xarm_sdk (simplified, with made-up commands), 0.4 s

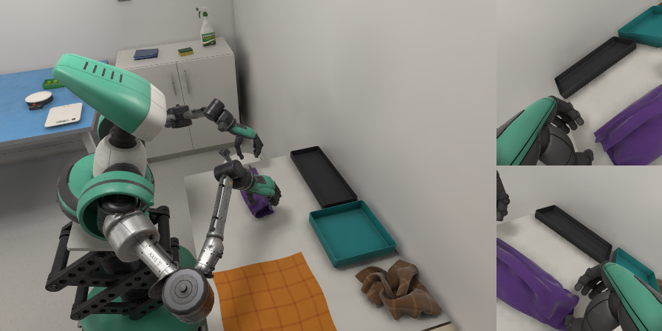R 509 -130 67, 0 15 -99, 99 12 2, 41, tips 15 19 124, 21 75 126, 4 75 125, -12 75 122, -27 76 110. L 527 109 71, 1 -14 -99, -100 9 -2, 40, tips 15 -19 124, 21 -74 125, 4 -74 125, -12 -75 122, -28 -77 109. Base. Camera 331 -846 802, 15 77 -63, 97 -24 -5
right.set_servo_cartesian([509.3, -130.2, 67.4, 178.9, -8.4, 97.1])
right.set_gripper_position(361)
right.move_thumb(15.1, 18.9, 124.4)
right.move_index(20.8, 74.6, 125.5)
right.move_middle(4.0, 74.7, 125.1)
right.move_ring(-12.2, 74.7, 121.8)
right.move_little(-27.1, 76.5, 109.5)
left.set_servo_cartesian([527.0, 109.1, 71.3, -178.6, -8.0, -95.1])
left.set_gripper_position(356)
left.move_thumb(15.2, -19.2, 124.2)
left.move_index(20.7, -74.3, 125.1)
left.move_middle(3.9, -74.3, 125.1)
left.move_ring(-12.5, -74.6, 121.6)
left.move_little(-27.7, -76.8, 109.1)
base.move(0.0, 0.0, 0.0)

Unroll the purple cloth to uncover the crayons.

right.set_servo_cartesian([509.9, -162.1, 86.9, 178.8, -8.3, 97.1])
right.set_gripper_position(362)
right.move_thumb(14.8, 18.9, 124.5)
right.move_index(20.7, 74.6, 125.5)
right.move_middle(4.1, 75.0, 125.2)
right.move_ring(-12.2, 74.9, 121.8)
right.move_little(-27.1, 76.6, 109.5)
left.set_servo_cartesian([526.7, 141.2, 90.4, -178.6, -8.0, -95.1])
left.set_gripper_position(354)
left.move_thumb(15.3, -19.3, 124.0)
left.move_index(20.7, -74.3, 125.2)
left.move_middle(4.4, -74.9, 125.7)
left.move_ring(-12.9, -74.7, 121.2)
left.move_little(-27.4, -76.5, 108.9)
base.move(0.1, 0.0, 0.0)
